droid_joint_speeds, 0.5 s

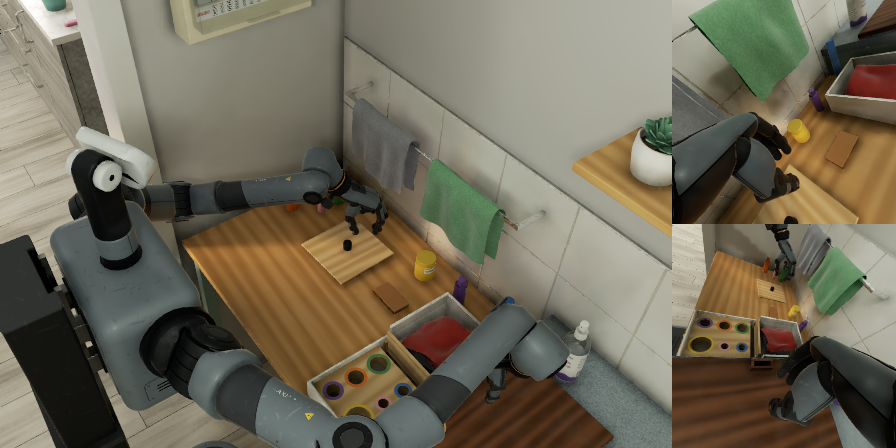R joints 52 92 -50 91 121 -73 -45, 533 -421 256, -19 -8 -98, 53 83 -17, 30, tips 17 23 124, 26 70 125, 6 70 125, -15 70 121. L joints 35 35 -32 99 40 -69 20, 644 114 165, 0 -7 -100, -91 42 -2, 32, tips 17 -22 124, 26 -70 126, 6 -72 125, -13 -40 66. Torso joints 663. Base. Camera -88 -843 1354, 40 59 -70, 83 -56 0

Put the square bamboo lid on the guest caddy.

[0.00, 0.00, 0.00, 0.00, 0.00, 0.00, 0.00, 0.68, 0.000, 0.000, 0.000, 0.000, 0.000, 0.000, 0.000, 0.000, 0.000, 0.000, 0.000, 0.000, -0.22, 0.11, 0.08, -0.29, 0.20, 0.37, -0.40, 0.53, 0.000, 0.000, 0.000, 0.000, -0.008, -0.001, 0.000, -0.006, 0.001, 0.000, 0.000, 0.000, 0.000, 0.000, 0.000, 0.000]
